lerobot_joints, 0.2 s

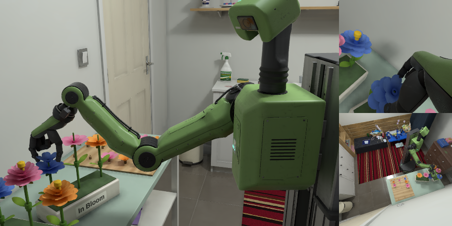R joints 58 -1 82 -103 6, 697 -136 226, -2 7 -100, 100 -6 -3, 33, tips 15 13 124, 15 78 125, 7 45 67, -10 42 59. Torso joints 595. Base. Camera 300 720 643, 2 -95 -30, -100 -2 -1
{"j1.pos": 57.6, "j2.pos": -1.4, "j3.pos": 81.8, "j4.pos": -102.9, "j5.pos": 5.6, "grip.pos": 34, "thumb_x.pos": 14.5, "thumb_y.pos": 13.5, "thumb_z.pos": 123.9, "index_x.pos": 14.8, "index_y.pos": 78.1, "index_z.pos": 124.8, "middle_x.pos": 6.6, "middle_y.pos": 44.5, "middle_z.pos": 66.5, "ring_x.pos": -10.0, "ring_y.pos": 42.1, "ring_z.pos": 59.2, "t1.pos": 595.4, "forward.pos": 0.0, "left.pos": 0.0, "turn_left.pos": 0.0}

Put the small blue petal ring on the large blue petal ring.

{"j1.pos": 57.0, "j2.pos": -1.4, "j3.pos": 81.9, "j4.pos": -102.4, "j5.pos": 5.5, "grip.pos": 18, "thumb_x.pos": 15.5, "thumb_y.pos": 17.5, "thumb_z.pos": 123.9, "index_x.pos": 15.1, "index_y.pos": 73.3, "index_z.pos": 124.4, "middle_x.pos": 6.6, "middle_y.pos": 44.5, "middle_z.pos": 66.4, "ring_x.pos": -10.0, "ring_y.pos": 42.2, "ring_z.pos": 59.2, "t1.pos": 595.4, "forward.pos": 0.0, "left.pos": 0.0, "turn_left.pos": 0.0}
